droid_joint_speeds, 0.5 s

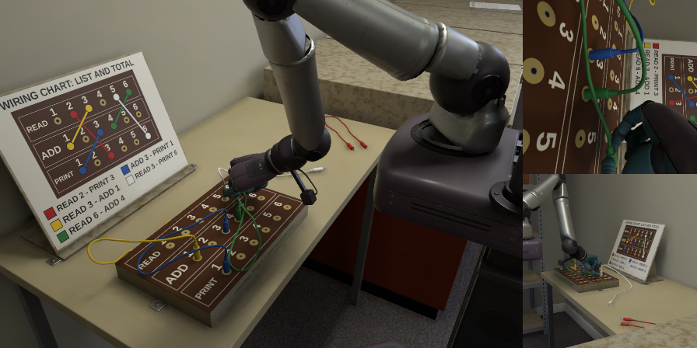R joints -39 65 -27 130 -6 -62 -23, 471 58 56, 50 -39 -78, 61 79 0, 1, tips 18 35 106, 18 58 108, 7 45 63, -10 43 56, -22 41 51. Torso joints 793. Base. Camera 4 734 612, 44 -73 -52, -85 -52 0

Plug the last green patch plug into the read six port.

[0.16, -0.41, 0.05, 0.03, -0.20, 0.52, 0.34, 1.00, 0.000, 0.000, 0.000, 0.000, 0.000, 0.000, 0.000, 0.000, 0.000, 0.000, 0.000, 0.000, 0.000, 0.000, 0.000, 0.000, 0.000, 0.000, 0.000]
